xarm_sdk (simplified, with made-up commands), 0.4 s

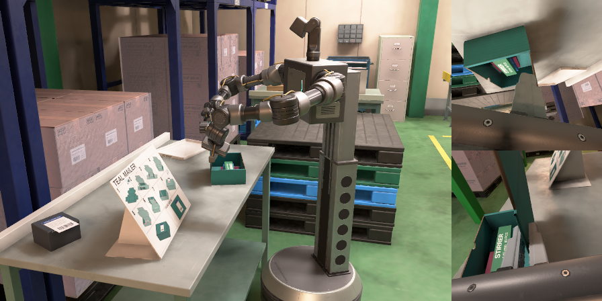R 541 -88 1027, 15 94 -31, 99 -14 4, 8. L 581 200 1023, -8 -70 -70, 83 -44 35, 0. Base. Camera 915 1908 1589, -21 -93 -30, -97 22 -1
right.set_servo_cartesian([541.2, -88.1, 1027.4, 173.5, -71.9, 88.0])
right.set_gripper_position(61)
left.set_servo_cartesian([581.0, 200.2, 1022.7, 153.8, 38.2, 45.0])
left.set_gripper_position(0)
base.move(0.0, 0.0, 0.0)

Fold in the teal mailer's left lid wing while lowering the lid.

right.set_servo_cartesian([541.0, -88.2, 1027.8, 173.3, -71.8, 88.2])
right.set_gripper_position(4)
left.set_servo_cartesian([600.2, 174.1, 1037.8, 152.9, 41.1, 62.1])
left.set_gripper_position(3)
base.move(-0.1, 0.0, 0.0)
